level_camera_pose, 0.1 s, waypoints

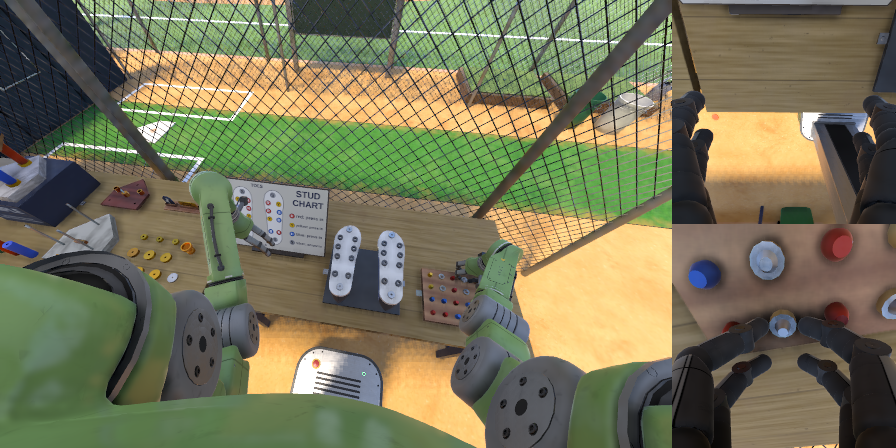R 526 869 344, 4 99 13, -94 0 33, 24, tips 18 -20 147, 18 20 147, -18 20 147, -18 -20 147. L -282 623 348, 0 100 0, 98 0 -18, 126, tips 18 74 147, 18 -74 147, -18 -74 147, -18 74 147. Base. Camera 909, 0 83 56, 100 0 0
R632717336504599513406500533024t500500500i500500500m500500500r500500500 L430656337500600500598500482126t500500500i500500500m500500500r500500500 B500500500

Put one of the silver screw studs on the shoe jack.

R631718336504599513406500533016t500504498i500494498m500494498r500506498 L429656337
